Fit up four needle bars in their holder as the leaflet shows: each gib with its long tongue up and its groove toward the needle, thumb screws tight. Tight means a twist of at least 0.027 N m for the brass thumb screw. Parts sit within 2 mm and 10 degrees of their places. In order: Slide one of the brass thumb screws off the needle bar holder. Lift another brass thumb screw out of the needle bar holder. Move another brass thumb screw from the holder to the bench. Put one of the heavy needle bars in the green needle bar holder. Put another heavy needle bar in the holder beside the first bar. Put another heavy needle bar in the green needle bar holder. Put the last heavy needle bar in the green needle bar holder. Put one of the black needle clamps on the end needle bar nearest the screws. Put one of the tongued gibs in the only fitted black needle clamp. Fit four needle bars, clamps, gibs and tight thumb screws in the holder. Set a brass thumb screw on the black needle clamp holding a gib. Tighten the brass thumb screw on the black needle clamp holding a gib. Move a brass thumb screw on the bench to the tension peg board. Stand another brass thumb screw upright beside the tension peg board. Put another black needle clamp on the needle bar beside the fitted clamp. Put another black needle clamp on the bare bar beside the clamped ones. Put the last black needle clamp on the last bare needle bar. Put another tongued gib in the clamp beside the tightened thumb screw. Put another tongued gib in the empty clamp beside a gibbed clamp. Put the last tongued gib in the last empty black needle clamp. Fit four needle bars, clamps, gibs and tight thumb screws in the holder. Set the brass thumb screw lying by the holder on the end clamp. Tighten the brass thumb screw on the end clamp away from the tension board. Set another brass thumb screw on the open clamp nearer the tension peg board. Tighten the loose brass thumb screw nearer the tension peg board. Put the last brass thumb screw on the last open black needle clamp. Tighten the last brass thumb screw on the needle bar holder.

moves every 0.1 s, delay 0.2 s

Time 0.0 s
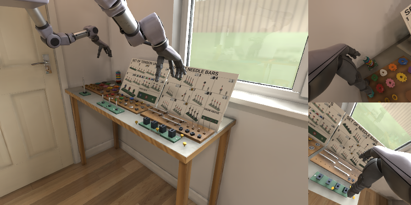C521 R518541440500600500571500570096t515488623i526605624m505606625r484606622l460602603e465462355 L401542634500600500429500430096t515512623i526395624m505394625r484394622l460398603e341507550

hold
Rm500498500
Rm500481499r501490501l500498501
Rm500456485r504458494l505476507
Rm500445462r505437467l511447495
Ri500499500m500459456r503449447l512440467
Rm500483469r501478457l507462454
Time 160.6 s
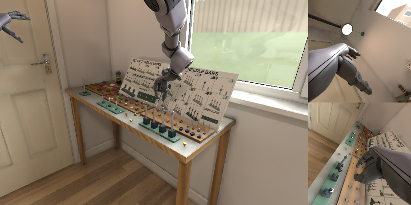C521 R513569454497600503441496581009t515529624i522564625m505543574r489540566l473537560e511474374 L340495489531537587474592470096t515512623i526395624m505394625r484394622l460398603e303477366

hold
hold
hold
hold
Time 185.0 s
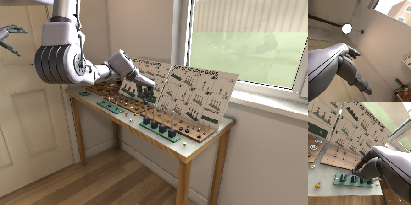C521 R495572453506600503591493542000t515541624i521552626m505544568r488541561l473539555e447518362 L340510483528537589475592469096t515512623i526395624m505394625r484394622l460398603e308493358

Rt500501500i500499500
Rt500499500i500500499
Ri500501500
Rt500499500
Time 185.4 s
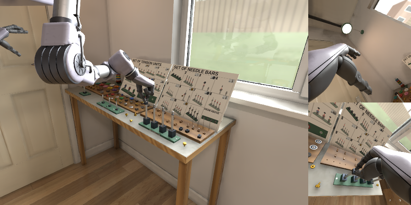C521 R495572453506600503591493542000t515540624i521553626m505544568r488541561l473539555e447518362 L340510483528537589475592469096t515512623i526395624m505394625r484394622l460398603e308493358

Ri500501500
Rt500497500i500503500
hold
Ri500503500m500500501r500500501l500500501
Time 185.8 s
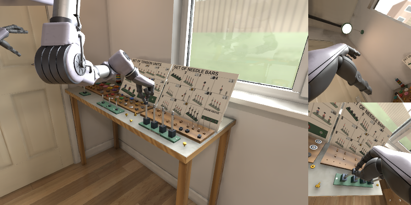C521 R495572453506600503591493542000t515539624i521554626m505544568r488541561l473539555e447518362 L340510483528537589475592469096t515512623i526395624m505394625r484394622l460398603e308493358

Rm500500503r500499503l500499503
Rm500500504r500499504l500499504
Rm500500504r500499504
Rt500499500l500500502
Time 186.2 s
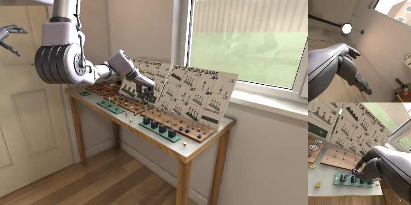C521 R495572453506600503591493542000t515536624i521557626m505544570r489541562l473538556e447518362 L340510483528537589475592469096t515512623i526395624m505394625r484394622l460398603e308493358

R500499500
R500497500m500500501
R500495500
R500493500
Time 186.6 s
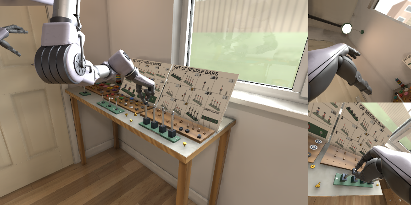C521 R495572453506600503591493542000t515536624i521557626m505544573r489540566l473538559e447518362 L340510483528537589475592469096t515512623i526395624m505394625r484394622l460398603e308493358

R500491500
R500491500
R500494500
R500496501
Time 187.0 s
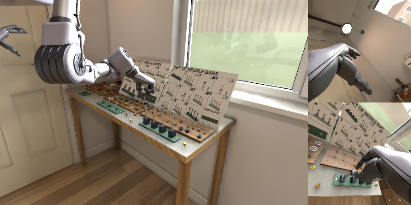C521 R495569453506600503591493542000t515535624i521557626m505543574r489540566l473538559e447517362 L340510483528537589475592469096t515512623i526395624m505394625r484394622l460398603e308493358

hold
hold
hold
Rt507488501i499491497m500496499r500499496l500499497
